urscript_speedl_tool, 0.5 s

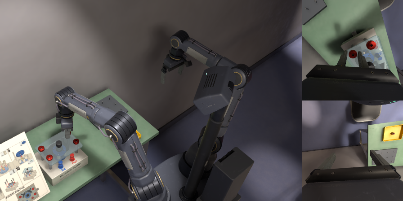R 253 1223 1399, 0 100 0, -74 0 -67, 110. L -206 1335 1088, 0 100 0, 17 0 -98, 32. Base. Camera 1479, 9 71 70, 99 -12 0

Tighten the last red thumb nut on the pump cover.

speedl(in_tool([0.000, 0.000, 0.000, 0.00, 0.00, 0.00]), a=5) # right
rq_move(0) # right
speedl(in_tool([0.000, 0.000, -0.001, 0.00, 0.00, -2.20]), a=5) # left
rq_move(180) # left
set_base([0.000, 0.000, 0.000])
